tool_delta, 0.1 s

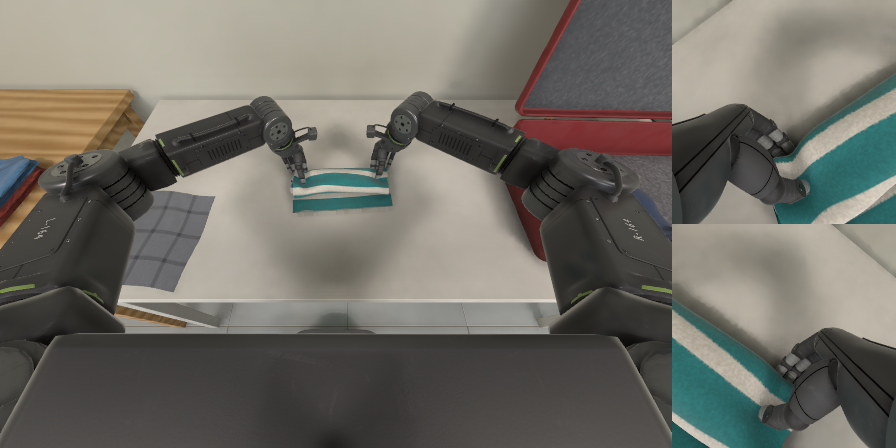R 112 503 458, -16 91 -38, -6 37 93, 32, tips 13 11 104, 17 56 105, 3 56 105, -10 56 102, -23 53 91. L -92 503 445, 20 91 -36, 5 -38 -92, 29, tips 14 -13 105, 18 -56 106, 3 -54 106, -11 -54 102, -23 -61 92. Base. Head 0 60. Camera 1285, 0 87 50, 100 0 0

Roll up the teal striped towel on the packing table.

R500498503510500502481t500506500i500495500m500495500r500495500l500496500 L499502502491500498488t498494500i500507500m500506500r500506500l500504500 E500500
